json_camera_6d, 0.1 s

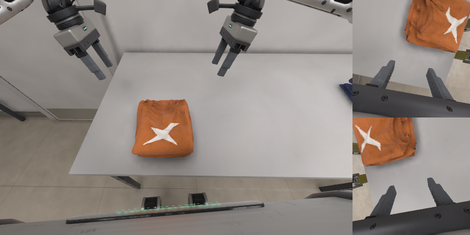R 138 -168 422, -25 65 72, -4 -75 66, 67. L -228 -154 412, 26 62 74, 5 75 -66, 67. Base. Head -4 55. Camera 1273, 0 -57 -82
{"right": {"position": [0.138, -0.168, 0.422], "rotation": [-0.968, -0.137, -0.212, -0.038, -0.751, 0.659], "gripper": 0.067}, "left": {"position": [-0.228, -0.154, 0.412], "rotation": [0.965, -0.208, -0.159, 0.054, 0.753, -0.655], "gripper": 0.067}, "base": [0.000, 0.000, 0.000], "head": [-0.069, 0.959]}

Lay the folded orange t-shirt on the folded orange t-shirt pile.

{"right": {"position": [0.146, -0.167, 0.413], "rotation": [-0.970, -0.127, -0.209, -0.040, -0.761, 0.648], "gripper": 0.070}, "left": {"position": [-0.235, -0.153, 0.404], "rotation": [0.968, -0.193, -0.158, 0.045, 0.760, -0.648], "gripper": 0.067}, "base": [0.000, 0.000, 0.000], "head": [-0.069, 0.957]}
